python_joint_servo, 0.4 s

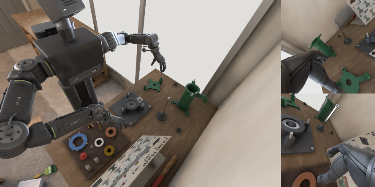R joints 90 36 -115 125 39 -49 67, 416 -18 106, 0 0 -100, 71 70 0, 64, tips 13 1 104, 20 77 105, 5 77 105, -9 34 55, -18 33 50. L joints -53 46 70 134 76 -76 2, 294 457 205, 0 0 -100, -100 0 0, 81, tips 13 10 103, 18 -89 104, 3 -89 105, -11 -90 102, -24 -88 86. Torso joints 721. Base. Camera 717 -216 839, -40 50 -77, 71 70 7
right.servo_j([1.575, 0.623, -2.004, 2.182, 0.683, -0.850, 1.163])
right.gripper.move(0.064)
right.move_thumb(0.013, 0.001, 0.104)
right.move_index(0.020, 0.077, 0.105)
right.move_middle(0.005, 0.077, 0.105)
right.move_ring(-0.009, 0.034, 0.055)
right.move_little(-0.018, 0.033, 0.050)
left.servo_j([-0.922, 0.812, 1.214, 2.337, 1.320, -1.320, 0.039])
left.gripper.move(0.081)
left.move_thumb(0.013, 0.010, 0.103)
left.move_index(0.018, -0.089, 0.104)
left.move_middle(0.003, -0.089, 0.105)
left.move_ring(-0.011, -0.090, 0.102)
left.move_little(-0.024, -0.088, 0.086)
torso.move(0.721)
base.move(0.000, 0.000, 0.000)

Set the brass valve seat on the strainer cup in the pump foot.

right.servo_j([1.521, 0.842, -2.025, 2.125, 0.603, -0.854, 1.251])
right.move_middle(0.005, 0.078, 0.105)
right.move_little(-0.018, 0.033, 0.049)
left.servo_j([-0.921, 0.816, 1.222, 2.337, 1.325, -1.327, 0.043])
torso.move(0.718)
